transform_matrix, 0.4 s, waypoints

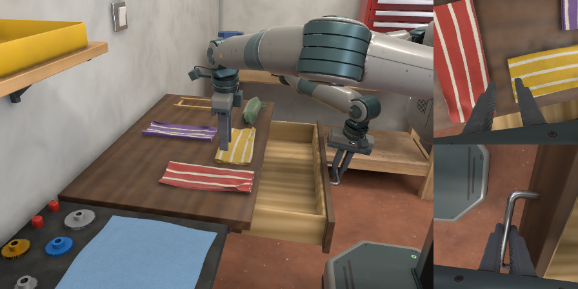R 315 -13 720, 14 -17 -97, 99 1 14, 12. L 656 174 892, 0 -14 -99, -1 -99 14, 32. Base. Camera 492 1058 1333, 19 -88 -45, -98 -21 1
right matrix: 0.013 0.990 0.143 0.315 0.985 0.013 -0.175 -0.013 -0.175 0.143 -0.974 0.720; gripper: 0.012
left matrix: 1.000 -0.006 0.003 0.656 -0.006 -0.990 -0.139 0.174 0.004 0.139 -0.990 0.892; gripper: 0.032
base: 0.000 0.000 0.000

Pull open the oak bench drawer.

right matrix: 0.009 0.992 0.125 0.304 0.985 0.012 -0.173 -0.012 -0.173 0.125 -0.977 0.720; gripper: 0.006
left matrix: 1.000 -0.006 0.003 0.656 -0.006 -0.990 -0.139 0.174 0.004 0.138 -0.990 0.892
